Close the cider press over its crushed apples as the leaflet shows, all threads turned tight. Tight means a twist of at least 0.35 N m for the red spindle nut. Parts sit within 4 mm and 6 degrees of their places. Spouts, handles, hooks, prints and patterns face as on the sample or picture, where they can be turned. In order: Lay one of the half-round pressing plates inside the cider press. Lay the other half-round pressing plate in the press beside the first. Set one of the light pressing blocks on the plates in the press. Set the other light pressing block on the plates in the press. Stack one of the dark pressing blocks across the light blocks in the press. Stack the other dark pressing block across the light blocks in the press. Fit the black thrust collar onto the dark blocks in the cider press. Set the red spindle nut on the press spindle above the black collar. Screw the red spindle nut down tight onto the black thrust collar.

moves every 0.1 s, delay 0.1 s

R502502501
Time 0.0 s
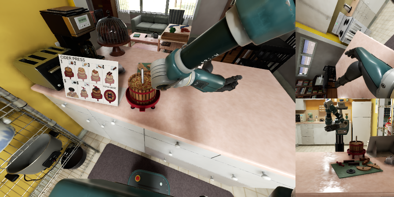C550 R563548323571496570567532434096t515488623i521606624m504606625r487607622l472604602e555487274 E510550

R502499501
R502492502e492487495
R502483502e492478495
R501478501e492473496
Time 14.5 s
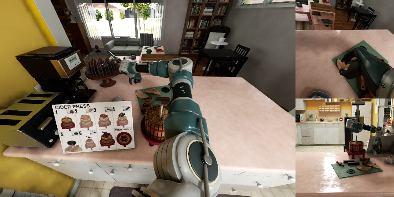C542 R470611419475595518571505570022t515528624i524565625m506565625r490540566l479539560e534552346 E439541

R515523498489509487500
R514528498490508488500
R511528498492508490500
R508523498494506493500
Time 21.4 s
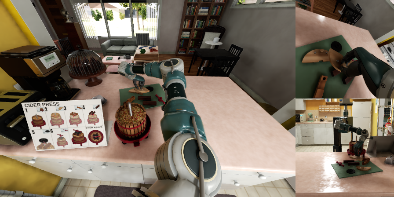C542 R480617413500600500576500566008t516537624i524559625m507559625r490543556l478542551e528553347 E439541

R505483482501481499500
R505483482500480500500t499511497
R504483482500480500500
R504483482500480500500
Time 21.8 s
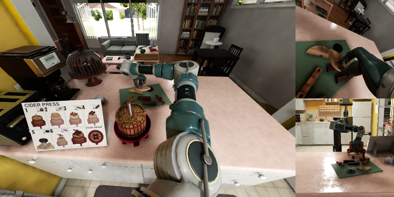C542 R482610406500600501555499584008t516537624i524559625m507559625r490543556l478542551e542555344 E439541

R504483482500480500500
R505483482500480500500
R505483482500481499500
R505483482500481499500
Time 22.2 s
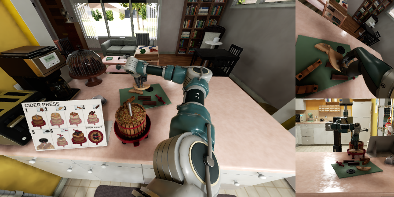C542 R484602400500600502529498596008t515536624i524559625m507559625r490543556l478542551e553559340 E439541

R504483482500480500500
R504484482500480501500
R505483482501480500500e517517488
R505483482501480500500
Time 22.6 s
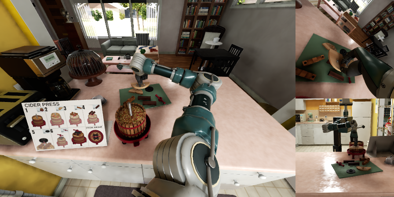C542 R485596393500600502502498600008t515536624i524559625m507559625r490543556l478542551e561564335 E439541

R504483482500480500500
R504484482500481500500
R504485484500483500500
R504487486500485500500
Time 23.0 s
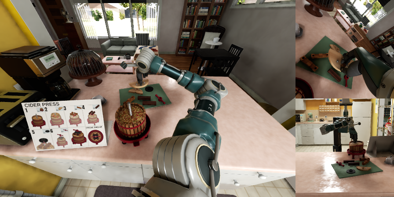C542 R487588386500600504474496597008t515536624i524559625m507559625r490543556l478542551e567570331 E439541

R504489488500487500500
R503490488500487500500
R504489485500485501500
R504487483500482501500e505510494
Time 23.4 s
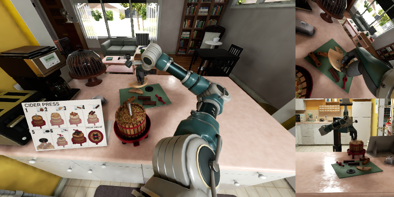C542 R489584382499600504456496590008t515536624i524559625m507559625r490543556l478542551e570573328 E439541

R504487481501480501500e504511494
R504488480501480500500e502509496
R504490479500480500500e502508496
R505491479500480500500
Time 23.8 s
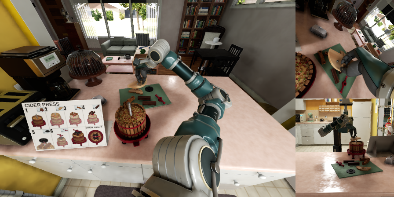C542 R490579375497600505434495575008t515536624i524559625m507559625r490543556l478542551e571577326 E439541

R504493478500480501500
R504494478500481501500
R504495477500480500500
R504497476500480500500t501511496i499496498m499492496
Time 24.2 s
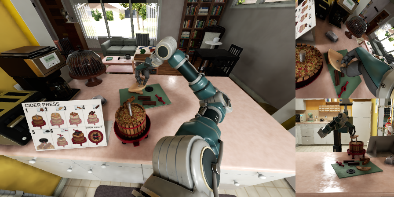C542 R492575367496600504416494553008t515536625i524559625m507559625r490543556l478542551e573580324 E439541

R504499476500480501500e500508497
R504499475500480501500e499509498
R504500475500480500500e500507498
R504500475500480500500e499505499
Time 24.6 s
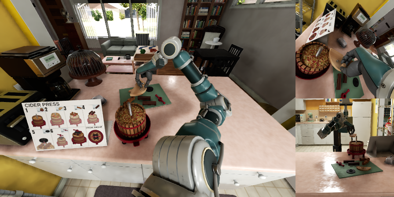C542 R494574357494600504404493527007t516537624i524559624m506559625r490543556l478542551e573583322 E439541

R504500476500481501500
R504501476500481501500
R503504476499481500500
R501509477499483500500
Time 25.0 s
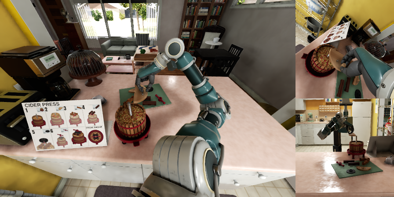C542 R495574348492600502400492500007t516537624i524559624m506559625r490543556l478542551e574586321 E439541

R497519483500488500500
R494528489500493500500e503513491
R493534494
R492533496
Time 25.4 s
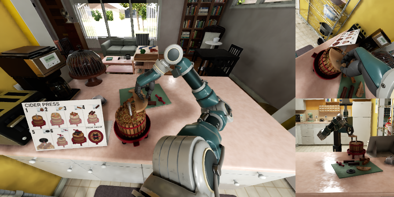C542 R495581341493600501402493482007t516537624i524559624m506559625r490543556l478542551e575589318 E439541

R493528497t499511497i499495499
R495520497
R497511498
Re498504500
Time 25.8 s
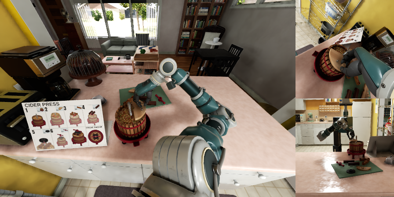C542 R492592340493600501402493482007t516536624i524559625m506559625r490543556l478542551e577592314 E439541

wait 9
R499501499
hold
R499501499
hold
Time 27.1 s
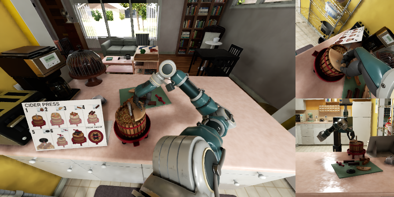C542 R492593340493600501402493482007t515536625i524559625m506559625r490543556l478542551e577593313 E439541

hold
R497503500498500503500
R496506500496499505500
R495508501495499506500
R495508501495499506500
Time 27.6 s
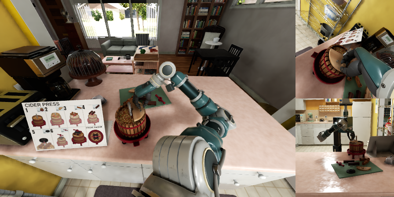C542 R491595340488599497402488481007t515536625i524559625m506559625r490543556l478542551e577594313 E439541

R497508500
R499507499
R500506498500500500500t498511496
R500505498
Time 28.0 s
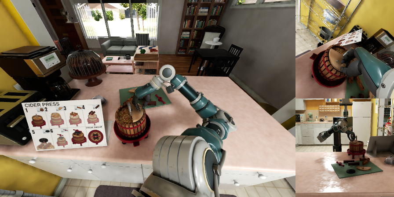C542 R489598341484598493403483481007t515536625i524559625m506559625r490543556l478542551e577596311 E439541

R499504499501500497500
R498504499502500494500
R497504498502500493500
R497505498502500494500
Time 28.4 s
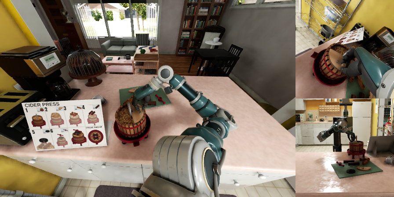C542 R489599341489599495402488481007t515536624i524558625m506559625r490543556l478542551e577595312 E439541

R498507498501500495500
R498508498501500496500e498498504
R499506498
hold
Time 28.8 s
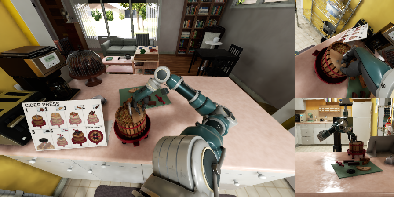C542 R489602340496600496402495481007t515536624i524558625m506559625r490543556l478542551e577592314 E439541

hold
R499501499t500506498i500498499m500496498
Rt500499500i500499500m500499500
R499500499i500501500m500501500
Rt500499500i500502500m500502500
Rt500498500i500503500m500503500
Rt500497500i500503500m500503500
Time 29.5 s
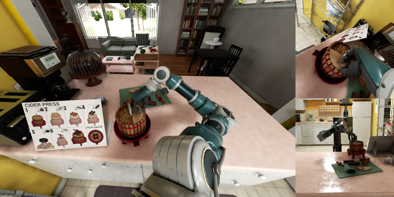C542 R489602340496600496402495481011t515534624i524560625m506560625r490543556l478542551e577592314 E439541

Rt500496500i500503500m500503500
R500500498i500501500m500501500
R500493498t500496500i500499500
R500484499i500499500m500499500
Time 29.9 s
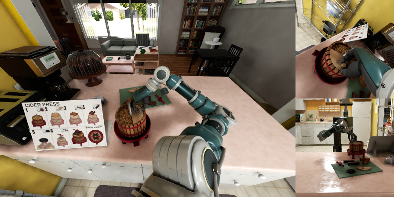C542 R489601340496600496402495481016t515532624i524563625m506563625r490543556l478542551e577592314 E439541

R499471500r500499502l500499501
R499461501t500498500i500503500m500502500r500498506l500500503e489486519
R498457508500503500500r500499504l500499504e486483522
R496460518500507500500r500499503l501497504e485480523
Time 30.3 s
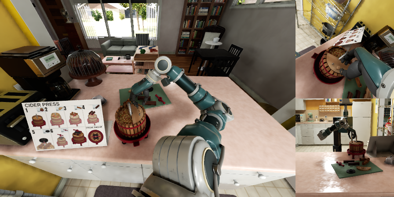C542 R489589341496600496402495481019t515529624i524563625m506563625r490541559l478541553e575588319 E439541

R493475533500513499500r500499505l501498505
R491491546501517499500
R491503552501519499500r500500504
R492509551501520499500r500500502l500500502
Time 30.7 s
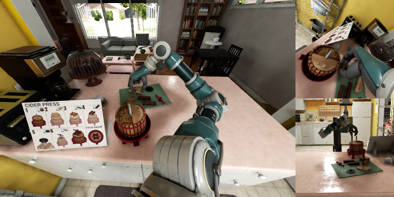C542 R486580356496600497400496500022t515528624i524565625m506565625r490540564l479539558e570581326 E439541

R492514549501520499500
R492519548501521499500e493491508
R492524547502520499500e492492508
R492528547502520499500
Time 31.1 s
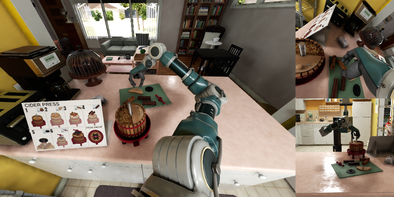C542 R483585376496600498404497528022t515528624i524565625m506565625r490540566l478539560e568575329 E439541

R492530546501520499500
R493531545501520499500
R493531545501520499500
R493531545502520499500
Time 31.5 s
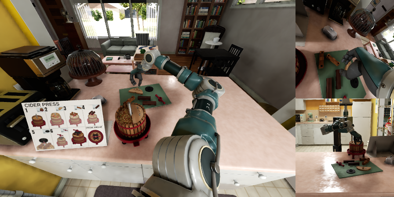C542 R479596395497600499415498553022t515528624i524565625m506565625r490540566l478539560e564569333 E439541

R493530546502521499500
R494530546501521499500
R494529546501520499500
R494529546501520499500
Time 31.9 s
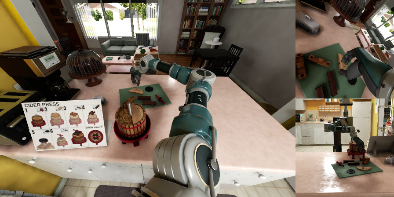C542 R476608414498600499433499575022t515528624i524565625m506565625r490540566l478539560e555561339 E439541

R494529546502520499500e453490517
R494530544502520499500e446499517
R494532537501517499500
R495530530501514499500
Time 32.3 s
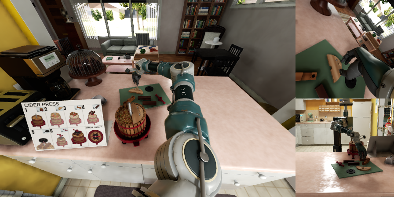C542 R473619433499600500456500590022t515528624i524565625m506565625r490540566l478539560e537556345 E439541

R498525518501510500500
R501519509501506500500
R502510502
R502504499
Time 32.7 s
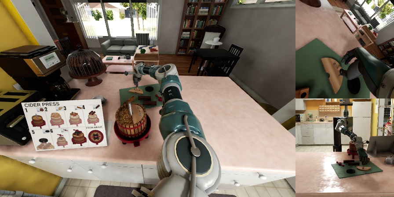C542 R472629440500600499467500594022t515528624i524565625m506565625r490540566l478539560e522560348 E439541

hold
hold
hold
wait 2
R502499495
